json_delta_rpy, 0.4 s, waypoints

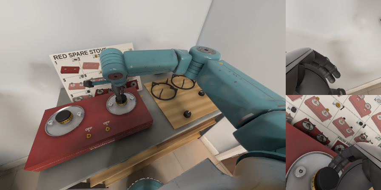R 513 -54 936, -13 4 -99, 96 -24 -14, 47, tips 15 15 124, 24 77 125, 6 78 125. L 544 522 1007, 0 0 -100, -95 -31 0, 22, tips 15 -28 124, 23 -65 125, 7 -65 125. Base. Head -23 46. Camera 179 -31 1276, 64 -27 -72, -39 -92 0

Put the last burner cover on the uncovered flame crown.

{"right": {"position": {"x": -2.4, "y": 1.2, "z": -2.5}, "rotation": {"roll": -1.8, "pitch": -7.7, "yaw": 0.1}, "grip": 0.34, "thumb": {"thumb_x": 0.5, "thumb_y": 14.0, "thumb_z": -2.0}, "index": {"index_x": -0.9, "index_y": -6.6, "index_z": -0.7}, "middle": {"middle_x": 0.0, "middle_y": -7.8, "middle_z": -1.7}}, "left": {"position": {"x": 0.1, "y": 0.0, "z": -0.1}, "thumb": {"thumb_x": -0.2, "thumb_y": 0.2, "thumb_z": 0.0}, "index": {"index_x": 0.0, "index_y": -0.1, "index_z": 0.0}, "middle": {"middle_x": 0.2, "middle_y": 0.5, "middle_z": 0.1}}, "base": {"forward": 0.0, "left": -0.1, "turn_left": 0.0}, "head": {"pan": 0.1, "tilt": 0.0}}
